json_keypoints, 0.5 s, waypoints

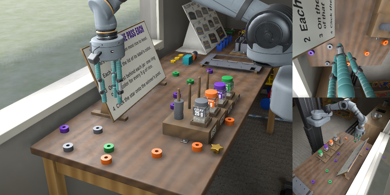R 650 91 132, -1 0 -100, -69 -72 1, 43. Base. Camera 71 939 590, 43 -80 -42, -89 -46 -4
{"arm": {"points": [651.6, 91.8, 251.9, 672.0, 114.2, 131.5, 628.2, 68.5, 132.2]}, "base": [0.0, 0.0, 0.000]}

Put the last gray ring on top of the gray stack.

{"arm": {"points": [705.6, 119.2, 177.1, 727.3, 142.0, 57.0, 683.6, 96.2, 57.2]}}
